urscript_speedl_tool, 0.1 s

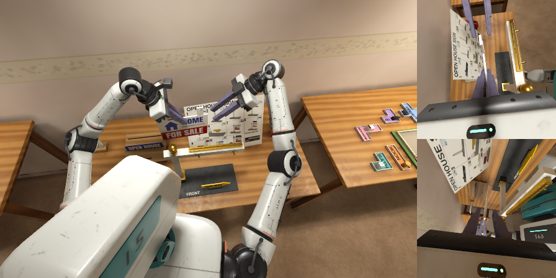R 41 613 471, -70 70 -14, 20 0 -98, 35. L -86 626 447, 50 86 10, 20 0 -98, 4. Base. Camera 1008, 2 87 50, 100 -2 0

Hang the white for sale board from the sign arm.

speedl(in_tool([-0.007, -0.010, 0.064, 0.00, 0.00, 0.00]), a=5) # right
rq_move(185) # right
speedl(in_tool([0.000, 0.000, 0.000, 0.00, 0.00, 0.00]), a=5) # left
rq_move(254) # left
set_base([0.000, 0.000, 0.00])
